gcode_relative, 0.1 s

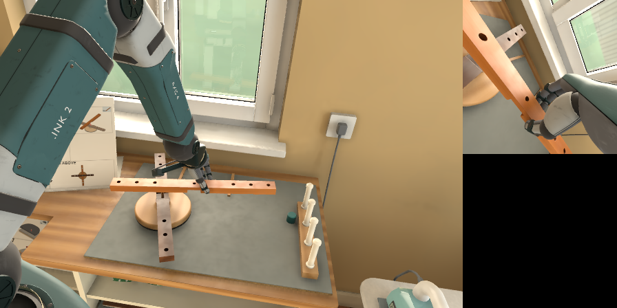R 627 7 142, 15 -31 -94, 90 43 1, 30, tips 16 24 124, 24 69 125, 7 69 125. Base. Camera -17 -309 706, 79 30 -54, 40 -91 7

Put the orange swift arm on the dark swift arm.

G91 G1 X2.2 Y22.1 Z-4.6 A0.2 B0.0 C1.8 S15.6
